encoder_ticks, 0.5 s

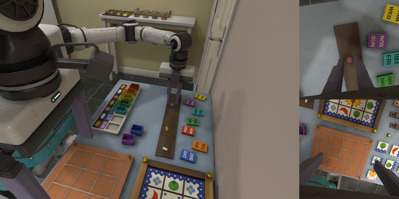R joints 123 52 -82 118 -55 108 -107, 318 -209 224, 0 0 -100, 0 -100 0, 128. L joints 86 45 -79 91 -93 98 -50, 505 248 35, 0 0 -100, 99 -10 0, 26. Torso joints 240. Base. Camera 474 -357 504, -9 78 -62, 99 14 3
3444,2641,1109,3395,1423,3278,835,128,3028,2561,1145,3086,995,3161,1476,26,240,0,0,2048

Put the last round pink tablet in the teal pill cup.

3444,2641,1109,3395,1423,3278,835,128,3012,2562,1139,3087,983,3144,1476,26,240,0,0,2048
